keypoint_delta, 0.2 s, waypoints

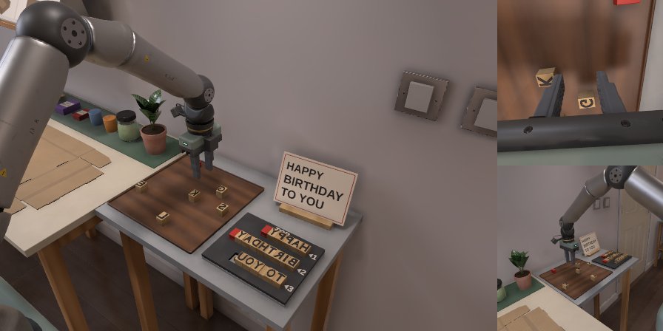R -112 578 840, 0 100 0, 59 0 81, 38. Base. Camera 645, 1 56 83, 100 -2 0

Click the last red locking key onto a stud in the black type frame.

R473505579500501501500500501 B500500500
